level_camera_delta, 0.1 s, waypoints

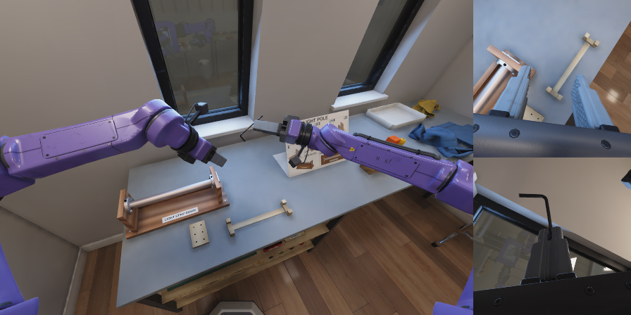R 66 306 445, -94 1 35, -23 -78 -59, 3. L -66 366 369, 42 82 38, 72 -5 -69, 51. Base. Head 0 45. Camera 760, 0 71 71, 100 0 0

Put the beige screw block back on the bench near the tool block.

R510470520475517512497 L480560480491475503510 E498501
